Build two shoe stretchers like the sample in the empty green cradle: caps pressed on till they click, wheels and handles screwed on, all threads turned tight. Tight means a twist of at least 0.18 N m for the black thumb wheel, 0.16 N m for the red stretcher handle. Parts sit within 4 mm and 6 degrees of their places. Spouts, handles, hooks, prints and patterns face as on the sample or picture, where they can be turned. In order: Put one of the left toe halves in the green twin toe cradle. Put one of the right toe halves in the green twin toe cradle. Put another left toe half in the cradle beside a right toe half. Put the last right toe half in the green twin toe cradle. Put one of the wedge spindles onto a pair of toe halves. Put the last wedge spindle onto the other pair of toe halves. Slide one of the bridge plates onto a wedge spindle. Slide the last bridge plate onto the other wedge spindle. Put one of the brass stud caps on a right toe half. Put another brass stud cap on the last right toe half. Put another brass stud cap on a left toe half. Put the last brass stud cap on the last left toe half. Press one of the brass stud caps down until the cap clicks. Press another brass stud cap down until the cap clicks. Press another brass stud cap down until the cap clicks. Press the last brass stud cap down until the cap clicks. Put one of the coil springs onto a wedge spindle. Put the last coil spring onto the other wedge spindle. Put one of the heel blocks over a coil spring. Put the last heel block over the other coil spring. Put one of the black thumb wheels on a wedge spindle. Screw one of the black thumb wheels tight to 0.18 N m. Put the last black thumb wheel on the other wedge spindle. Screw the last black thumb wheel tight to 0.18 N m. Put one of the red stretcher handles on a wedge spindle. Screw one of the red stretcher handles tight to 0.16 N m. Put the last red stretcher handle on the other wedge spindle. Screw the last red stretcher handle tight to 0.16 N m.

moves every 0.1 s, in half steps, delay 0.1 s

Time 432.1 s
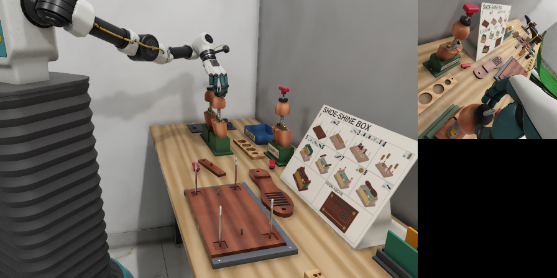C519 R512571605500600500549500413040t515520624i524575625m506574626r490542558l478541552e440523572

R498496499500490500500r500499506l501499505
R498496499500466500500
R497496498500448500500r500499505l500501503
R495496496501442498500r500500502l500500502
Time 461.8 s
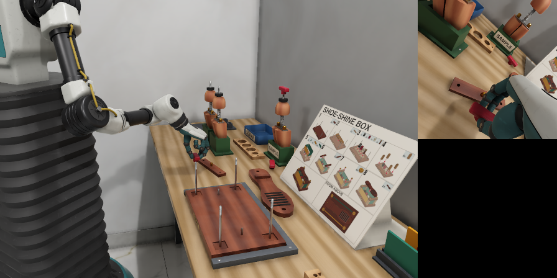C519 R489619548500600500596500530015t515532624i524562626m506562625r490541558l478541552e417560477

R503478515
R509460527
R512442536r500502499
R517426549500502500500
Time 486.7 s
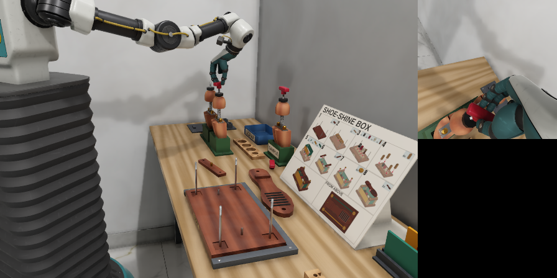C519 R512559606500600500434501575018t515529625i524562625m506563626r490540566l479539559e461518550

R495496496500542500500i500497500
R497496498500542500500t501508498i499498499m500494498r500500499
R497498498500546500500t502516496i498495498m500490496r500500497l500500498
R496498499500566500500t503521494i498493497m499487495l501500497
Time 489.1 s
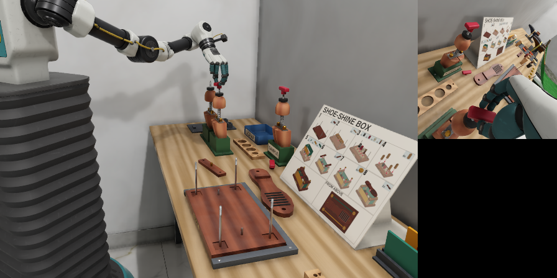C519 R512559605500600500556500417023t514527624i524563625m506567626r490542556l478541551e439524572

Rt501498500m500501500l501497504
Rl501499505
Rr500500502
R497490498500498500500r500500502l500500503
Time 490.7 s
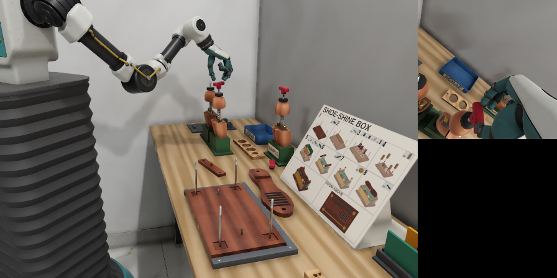C519 R512555605500600499587500550030t515524624i524569625m506569626r490541566l478539560e444548542

R497494500502402501500
R498496499502402501500
R498496499502400501500
R498496499502400501500
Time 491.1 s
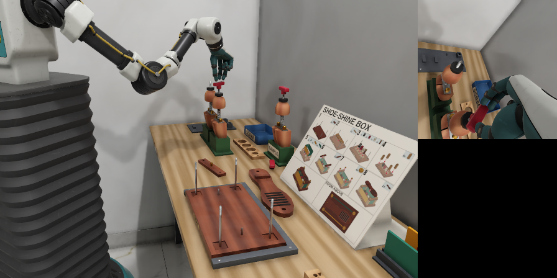C519 R512555605500600499531501595030t515524624i524569625m506569626r490541566l478539560e455541533

R498494499502400501500
R497494500502410501500
R497494500502424501500
R496494499500434500500
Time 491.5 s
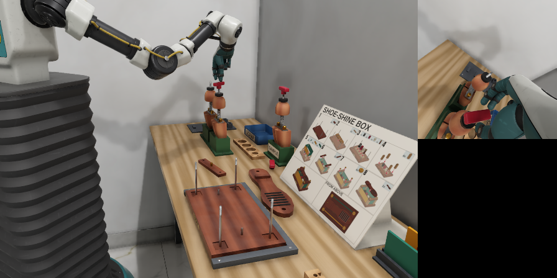C519 R512555605500600500464500593030t515524624i524569625m506569626r490541566l478539560e461527542

R497498498501440498500
R496504499501452498500
R494510498500468500500
R494514498
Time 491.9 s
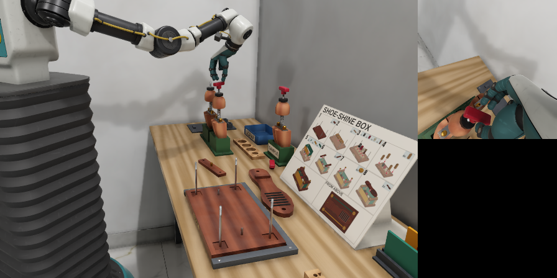C519 R512556605500600500433499574030t515524624i524569625m506569626r490541566l478539560e462515551

R495516496t500505500i500495500m500495500
R495510496500500497500
R494502498500502497500i500495500m500494500
R494498498500506500500t500504500i500495500m500494500
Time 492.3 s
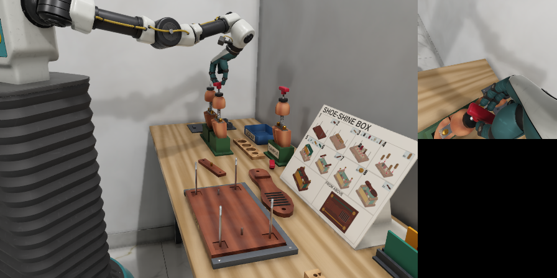C519 R512559605500600500428500570021t515529624i524565625m506565626r490541566l478539560e462511554

R494496498500516500500i500495500m500494500
R495496496500530500500t500499500i500495500m500500499
R495498496500540500500i500495500
R495498496500544500500t501509498i499498499m500494498
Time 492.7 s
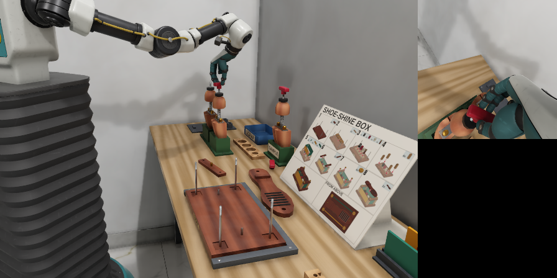C519 R512559605500600500440500580018t514528625i524560626m506563626r490541566l478539560e461522547

R497496498500544500500t502517496i499496498m500489497r500500497l501500497
R496496499500552500500t504523493i498493497m500486495
R496498499500572500500t503521493r500500497
R496498499500590500500i498491497r500500497l501500497
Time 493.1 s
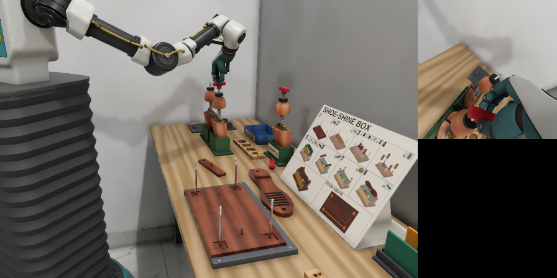C519 R512560605500600500474500596015t515530624i524559625m507562626r490541563l479539557e458535536

R496496499500600500500
R494496501500606500500r500500497
R496498502500610500500r500501497l500500498
R496498502500612500500
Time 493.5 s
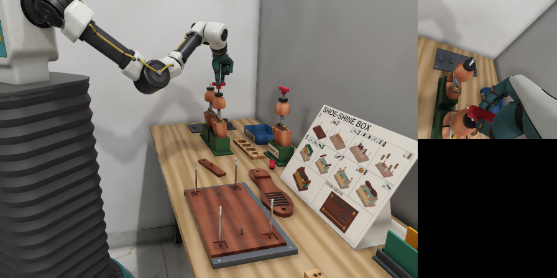C519 R512560605500600500546500589015t515530624i523559625m507562626r490540560l479539554e449547534

R496496502499614502500
R497496500497614500500r500501498l500501498
R497498500497614500500
R494498501497616500500
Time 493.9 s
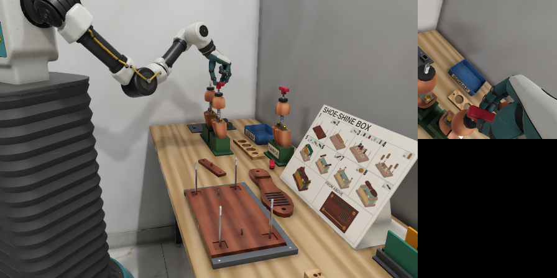C519 R512560605500600501597500526015t515530624i523559625m507562626r490542557l479540552e437548550

R494496501497616500500i499492497m498487495r499501499l500501499
R496496502497612500500
R496496502497600500500
R494496501499584502500
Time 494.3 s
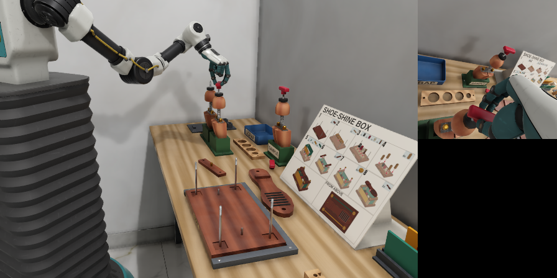C519 R512560605500600501585500447015t515530624i524559625m506562626r490543556l478541551e436535566

R494496501499572502500t501518495i499493498m500490496l500501500
R496496499499548502500t500508498i500497499m500496498
Rt500499500i500501500m500501500l500499500
R496496499500500500500t500497500i500503500m500502500l500499500
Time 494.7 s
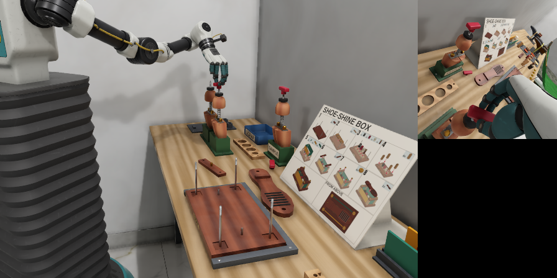C519 R512559605500600500554500416016t515530625i524560625m506563626r490543556l478542551e440524572

Rt500496500i500505500m500504500
Rt500494500i500508500m500507500r500499504l500500502
Rt500497500m500505499l501499503
Rm500502499r501497504l501498506
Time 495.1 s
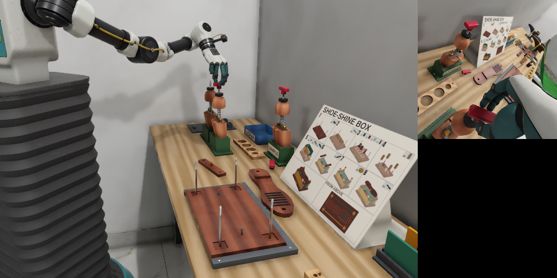C519 R512560605500600500555500417028t515524625i524566625m506569626r490542558l478541552e439524571

Rt500501500i500501500r500499505l501500504
R497486500500496500500m500499500r500499505l501500503
R497476500500490500500r500501503
R497474500500472500500r500500502l500500502
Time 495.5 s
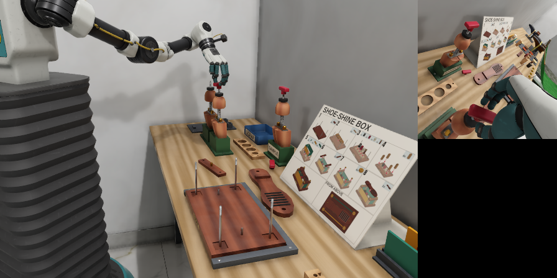C519 R512558605500600500557500418029t515525625i524569625m506569625r490540564l479540557e439525571

R498478499500454500500r500500502l500500502
R498486499501432498500
R497492498501412498500
R497496498500404500500
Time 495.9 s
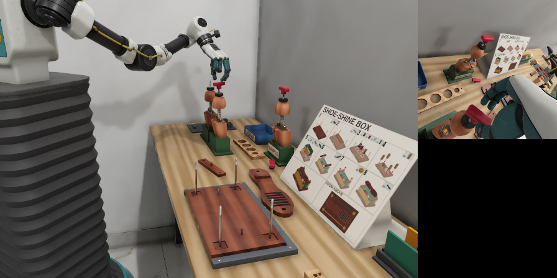C519 R512555605500600500585500447029t515525625i524569625m506569625r490540566l478540559e436537564

R497496498500400500500
R497496500500400500500
R497496500501400498500
R497496500501400498500
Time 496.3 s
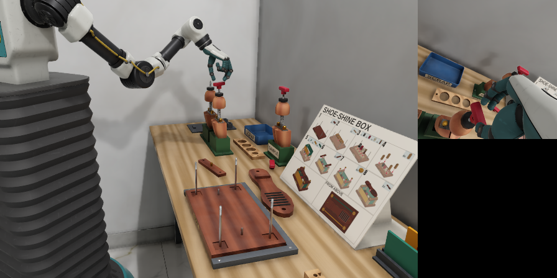C519 R512555605500600500598500518029t515525625i524569625m506569625r490540566l478540559e439547550

R496496499500400500500
R496496499500400500500
R497496498502400501500
R498496499502400501500
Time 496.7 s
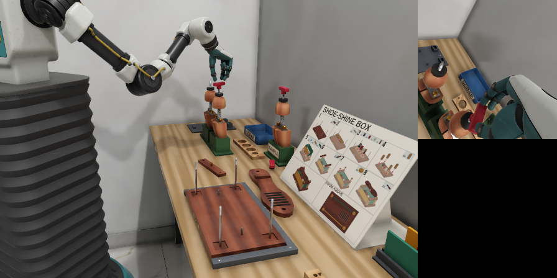C519 R512555605501600499561500580029t515525625i524569625m506569625r490540566l478540559e450545536

R498494499502400501500
R497494500500400503500
R497494500500402503500
R497494500502414501500
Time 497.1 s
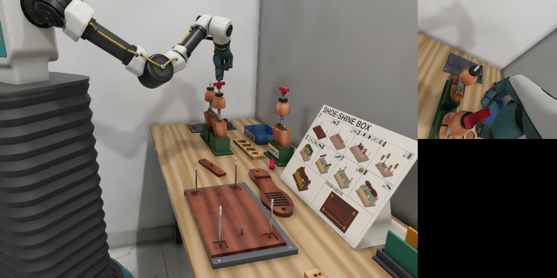C519 R512555605500600499492501600029t515525625i524569625m506569625r490540566l478540559e459533538

R496496499503426500500
R497496498500436500500
R497498498500444500500
R496504499501456498500
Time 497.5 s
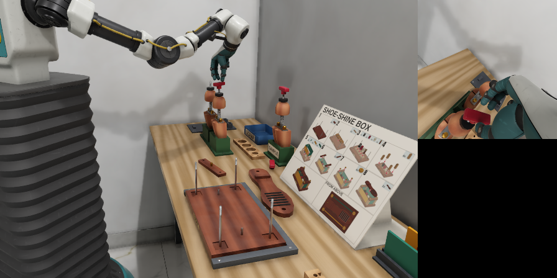C519 R512555605500600500442500582029t515525625i524569625m506569625r490540566l478540559e462518550

R494510498501470498500
R494516498
R495514496498496499500t500506500i500495500m500495500
R495508496
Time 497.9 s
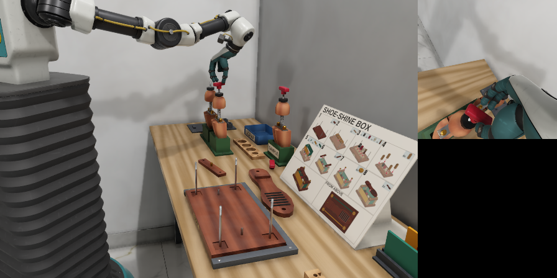C519 R512559605500600500428499570028t515525625i524568625m506568625r490540566l478540559e462509555

R494502498500502500500t500506500i500495500m500495500
R494498498500506500500t500505500i500495500m500495500
R496496499500516500500t500500499i500495500m500495500
R494498498500530500500t501506498i499498499m500498499
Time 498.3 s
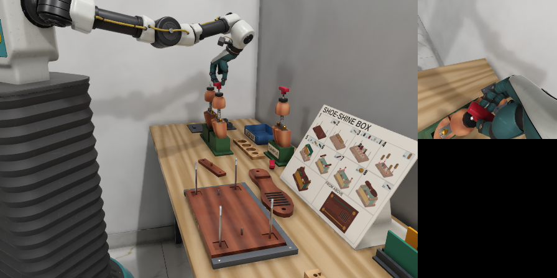C519 R512560605500600500430500572017t515530625i524563626m506563626r490540566l478540559e462513553

R495498496500538500500t502518495i499494498m500494497r500500498l500500498
R495496496500540500500t504528490i498491496m500490494r500500497
R494496498500540500500t504529489i498488496m499487494r500500497l501500497
R496496499500552500500i498487495m499485493r500500497
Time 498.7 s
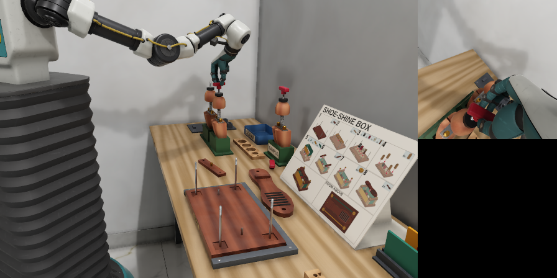C519 R512560605500600500449500586015t514532624i524562625m506563625r490540564l478540558e461524545

R496496499500572500500r500500497l501501498
R496496499500588500500r500500497l501501498
R496496499500598500500t505528489r500500497l500500498
R494496501500600500500l500500498
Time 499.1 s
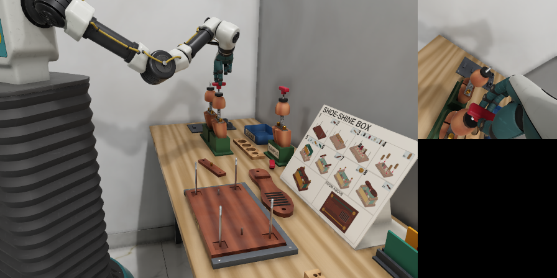C519 R512560605500600500505500600014t514533624i524561625m506563625r490540561l479540555e455541533

R496496502500600500500r500501497l500500498
R496496502500600500500
R496496502498602499500l500501498
R496496502498588499500r500501499
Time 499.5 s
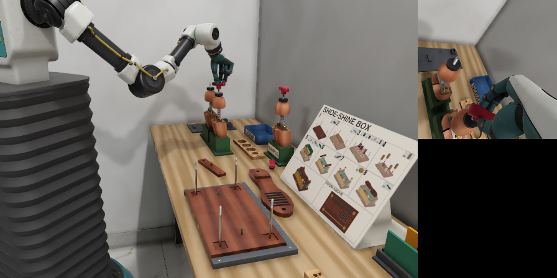C519 R512560605500600501564500577014t514533624i524561625m506563625r490541558l479540552e447548536

R496496502497550500500
hold
R498496499t506528489r499501499
R498496499500500500500
